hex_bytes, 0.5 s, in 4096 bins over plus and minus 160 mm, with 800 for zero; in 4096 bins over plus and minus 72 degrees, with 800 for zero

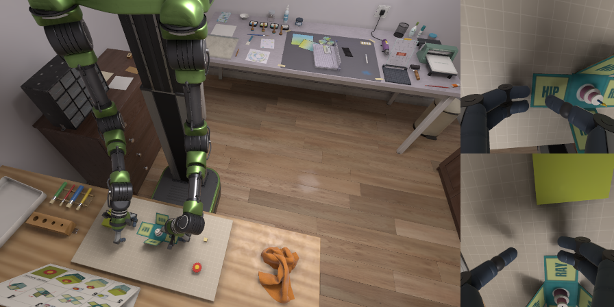R -457 1097 366, -2 99 -11, 23 11 97, 56, tips 0 -37 135, 12 36 136, -12 36 136. L -238 1105 351, -12 99 3, -97 -12 23, 20, tips 0 19 130, 12 -18 130, -12 -18 131. Base. Camera 1940, 0 81 59, 100 0 0

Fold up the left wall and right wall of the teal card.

7EF82789A7F18058008E08008008008008008008008008008018058A07FF7FD80ED75800800800800800800800800800800800800
